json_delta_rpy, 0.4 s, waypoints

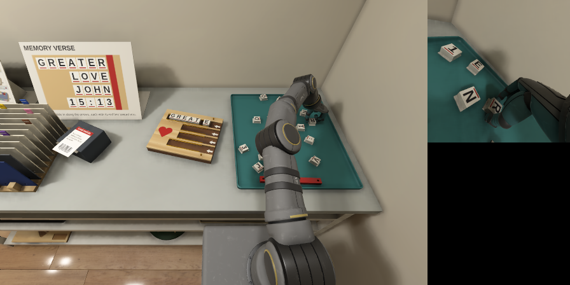R 599 -259 17, 1 0 -100, -3 -100 0, 15, tips 13 19 105, 13 57 106, 5 37 62. Base. Head 0 53. Camera 15 158 633, 61 0 -80, 0 -100 0

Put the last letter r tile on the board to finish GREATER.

{"arm": {"position": {"x": 0.4, "y": 0.4, "z": 19.1}, "rotation": {"roll": 0.0, "pitch": 0.4, "yaw": 0.5}, "grip": 0.00, "thumb": {"thumb_x": 0.0, "thumb_y": 7.9, "thumb_z": -0.8}, "index": {"index_x": -0.1, "index_y": -8.3, "index_z": -1.6}, "middle": {"middle_x": 0.0, "middle_y": -0.2, "middle_z": -0.2}}}
